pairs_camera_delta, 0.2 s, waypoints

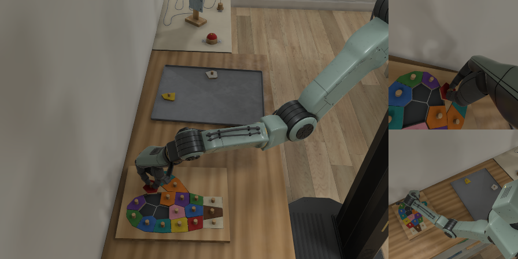R -135 167 1229, -3 71 71, -85 -39 35, 0, tips 20 42 149, 21 70 150, 8 53 86, -13 49 76. Base. Camera 1046, 1 -72 -70

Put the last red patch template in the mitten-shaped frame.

position x=-2 y=+32 z=-27 rotation rx=+0.0 ry=+1.1 rz=+1.0 grip=-1 thumb thumb_x=+0 thumb_y=+3 thumb_z=-1 index index_x=+0 index_y=-2 index_z=-1 middle middle_x=+0 middle_y=+0 middle_z=+0 ring ring_x=+0 ring_y=+0 ring_z=+0 | base forward=+0 left=+0 turn_left=+0.0
